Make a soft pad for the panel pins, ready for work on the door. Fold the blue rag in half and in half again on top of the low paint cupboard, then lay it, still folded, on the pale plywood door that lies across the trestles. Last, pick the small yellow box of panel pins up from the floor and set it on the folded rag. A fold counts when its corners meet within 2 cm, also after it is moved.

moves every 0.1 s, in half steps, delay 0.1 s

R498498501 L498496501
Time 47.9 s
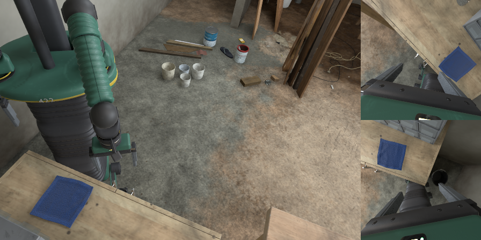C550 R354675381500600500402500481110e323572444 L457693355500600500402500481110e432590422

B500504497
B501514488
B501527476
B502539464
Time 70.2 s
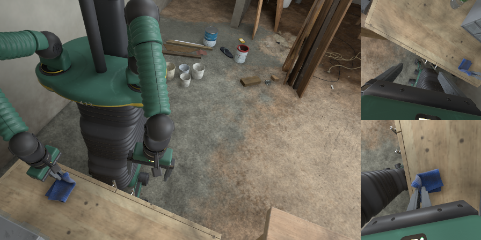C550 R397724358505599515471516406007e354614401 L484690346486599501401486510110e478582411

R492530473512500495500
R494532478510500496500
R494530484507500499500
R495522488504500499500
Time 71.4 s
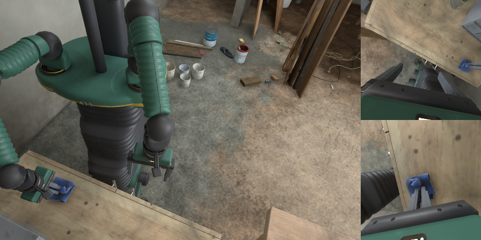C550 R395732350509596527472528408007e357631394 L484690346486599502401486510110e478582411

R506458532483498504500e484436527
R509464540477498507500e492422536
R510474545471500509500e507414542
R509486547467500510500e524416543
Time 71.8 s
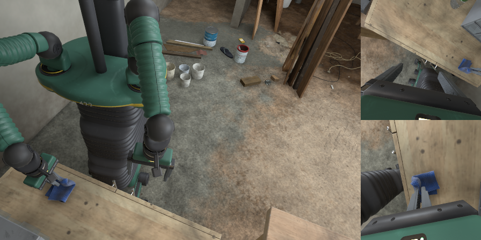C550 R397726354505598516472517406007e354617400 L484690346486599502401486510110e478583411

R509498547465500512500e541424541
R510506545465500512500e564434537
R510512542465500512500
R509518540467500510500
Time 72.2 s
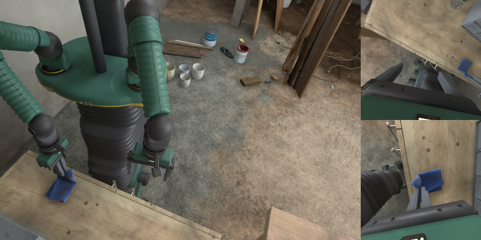C550 R399725365496599488472488405007e363600409 L484690346486599502401486510110e478582411

R509520540468500509500e595480521
R507522536468502509500e574504502
R506526529467502510500e554528480
R506524519470500508500e539540469
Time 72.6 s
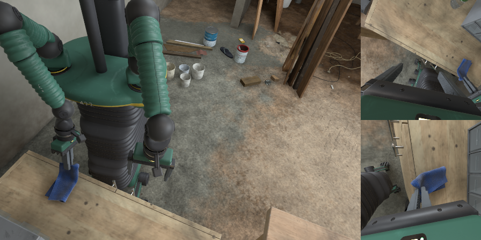C550 R401730373489593466474464411007e382594413 L484690346486599501401486510110e478582411

R508520512474500504500e529542469
R504510507483500502500
R501502504
hold
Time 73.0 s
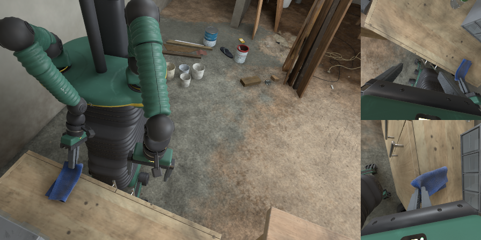C550 R402735376485585450476448418007e388602408 L484690346486599502401486510110e478583411

hold
L489500502499500498470
L473504500500502497500
L449510499500504494500
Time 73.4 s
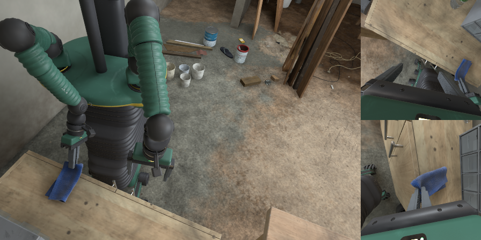C550 R402735376485585449476447419007e388602408 L484690346486599501401486510109e478582411

L431518497502508493500
L417522496502510490500
L411522495502510490500
L408522495501508492500
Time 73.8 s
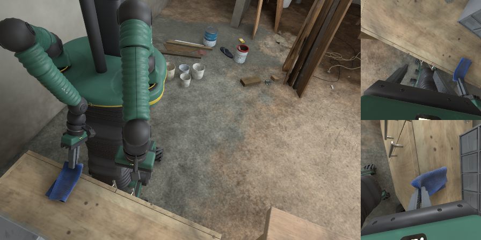C550 R402735376485585449476447419007e388602408 L473693345491600503401490514080e472584409

L408522495501508492500
L408524495502510490500
L408524495502510490500
L408524495502510490500
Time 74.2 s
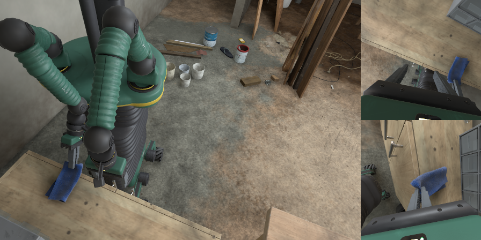C550 R402735376485585449476447419007e388602408 L451700343499600505402498521080e462587404

L410524494499510490500
L411524495499510490500
L410522497501510492500
L410522494501510492500
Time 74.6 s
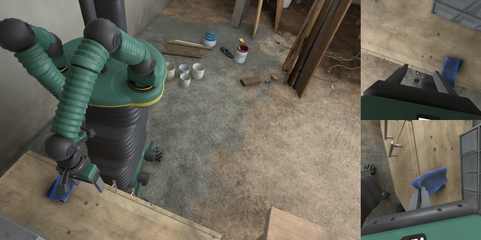C550 R402735376485585449476447419007e388602408 L432705342507600506404505529080e451594399

L410524494501510492500
L411526495502510490500
L414528498501510492500
L422532504499508493500
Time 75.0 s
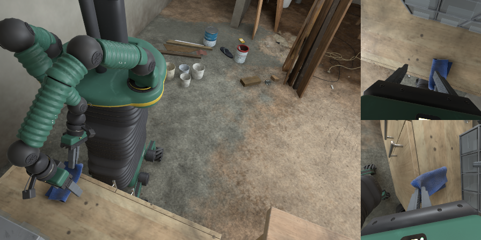C550 R402735376485585449476447419007e388602408 L413711340515599507407511536080e438606394

L434538512500506494500
L449542521500504497500
L461544526
L468546530e485526498
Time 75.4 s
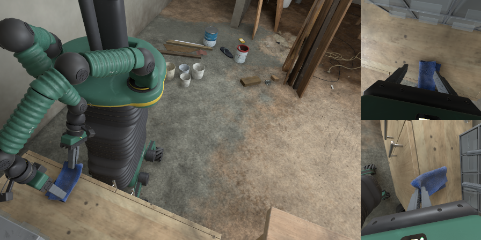C550 R402735376485585449476447419007e388602408 L398720342520598507410516540080e427618393

L475544532e490522495
L483536526e493518495
L489524518e496514495
L494512511e500508497
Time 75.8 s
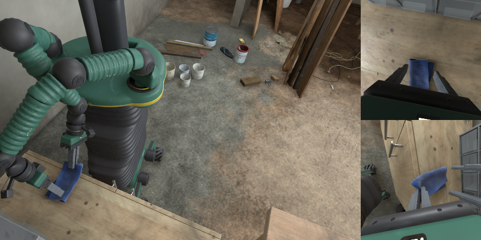C550 R402735376485585449476447419007e388602408 L393728347520598507410516540080e425622393

hold
hold
hold
hold
hold
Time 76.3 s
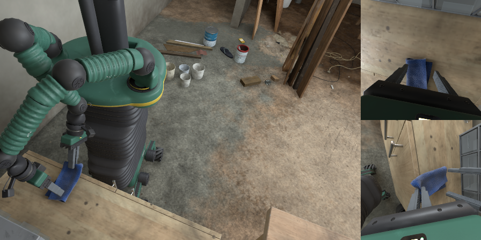C550 R402735376485585449476447419007e388602408 L391731349520598507410515540080e424623393

L503496500
hold
hold
L503498503
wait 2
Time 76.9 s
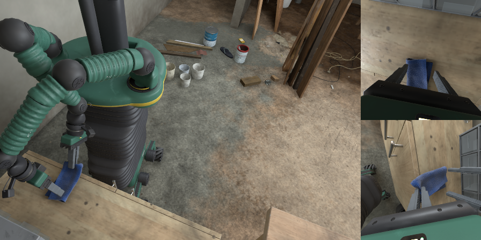C550 R402735376485585449476447419007e388602408 L392731349519598507410515540080e425623393

L501504502
L501512502
L501518502
L501520502
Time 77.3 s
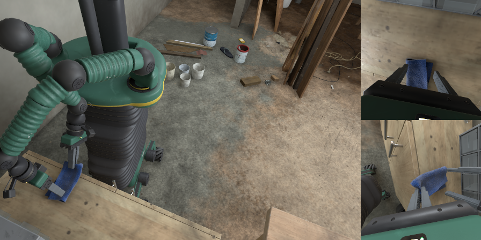C550 R402735376485585449476447419007e388602408 L392732349520598507410515540080e424624392

L501520502e502520490
L501516502500500500494
L500508503
L497500503499500498494
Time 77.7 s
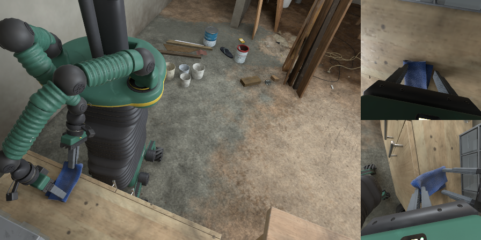C550 R402735376485585449476447419007e388602408 L392737349520598507410515540074e424627391

L495498504
L495498504499500498494
L495498504
L495496504499500498494e502506496
